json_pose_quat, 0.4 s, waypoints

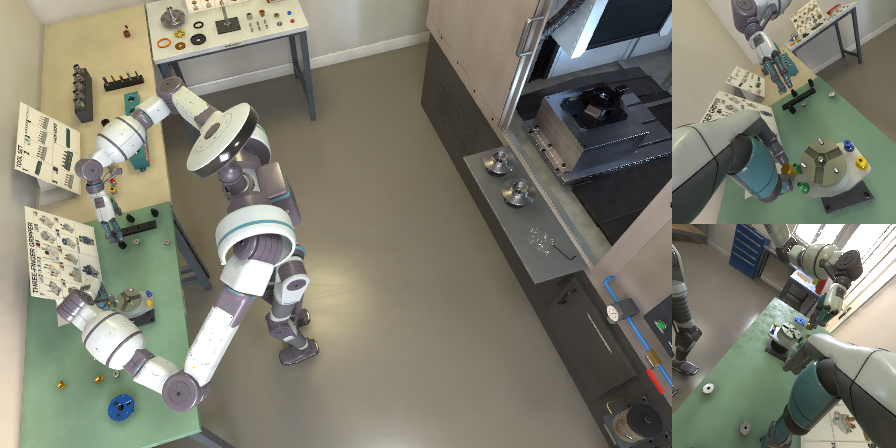R 543 -270 193, 0 0 -100, 8 100 0, 106, tips 21 -7 154, 29 117 157, 6 122 155. L 607 49 187, 2 0 -100, -14 99 0, 6, tips 21 -39 153, 24 -76 155, 9 -56 79. Base. Camera -76 993 1805, -11 -52 -84, -96 28 -5
{"right": {"position": [0.543, -0.270, 0.193], "rotation": [0.001, -0.040, -0.999, -0.001], "gripper": 0.106, "thumb": [0.021, -0.007, 0.154], "index": [0.029, 0.117, 0.157], "middle": [0.006, 0.122, 0.155]}, "left": {"position": [0.607, 0.049, 0.187], "rotation": [0.012, -0.072, 0.997, -0.001], "gripper": 0.006, "thumb": [0.021, -0.039, 0.153], "index": [0.024, -0.076, 0.155], "middle": [0.009, -0.056, 0.079]}, "base": [0.000, 0.000, 0.000]}

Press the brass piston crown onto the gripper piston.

{"right": {"index": [0.030, 0.122, 0.155]}, "left": {"position": [0.555, 0.028, 0.172], "rotation": [0.003, -0.007, 1.000, -0.005], "gripper": 0.000, "thumb": [0.022, -0.046, 0.151], "index": [0.025, -0.069, 0.153], "middle": [0.009, -0.055, 0.079]}}
